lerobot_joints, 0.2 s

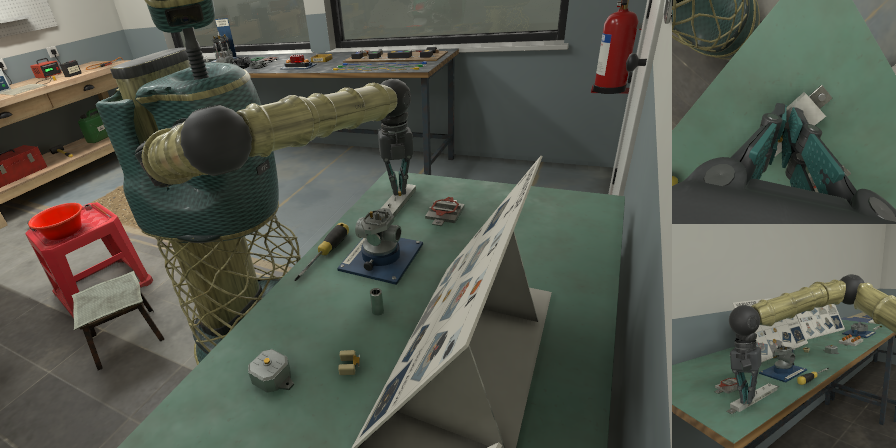R joints 112 30 76 113 -73 -81 -40, 634 7 34, 0 0 -100, 88 47 0, 7. Torso joints 466. Camera 1047 -978 574, -46 73 -51, 88 46 -13
{"j1.pos": 112.3, "j2.pos": 30.2, "j3.pos": 75.9, "j4.pos": 112.6, "j5.pos": -73.0, "j6.pos": -80.5, "j7.pos": -39.5, "grip.pos": 6, "t1.pos": 466.3}

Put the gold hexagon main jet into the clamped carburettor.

{"j1.pos": 112.3, "j2.pos": 30.2, "j3.pos": 75.9, "j4.pos": 112.6, "j5.pos": -73.0, "j6.pos": -80.5, "j7.pos": -39.6, "grip.pos": 4, "t1.pos": 466.3}
